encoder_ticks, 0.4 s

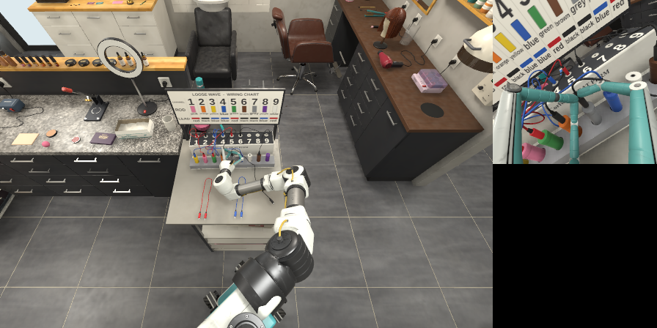R joints 46 54 -88 94 -14 -85 -87, 651 -483 1015, 65 -69 -31, -52 -12 -84, 1, tips 0 0 166, 13 3 168, -7 3 166. Torso joints 534. Base. Head -42 57. Camera 26 -55 2045, 40 -35 -85, -66 -75 0
2568,2657,1051,3112,1893,1080,1053,1,0,0,166,13,3,168,-7,3,166,534,0,0,2048,1576,2702

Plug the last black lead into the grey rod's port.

2553,2643,1044,3080,1882,1094,1073,9,0,14,158,-8,-5,155,8,-5,156,533,0,0,2048,1577,2702
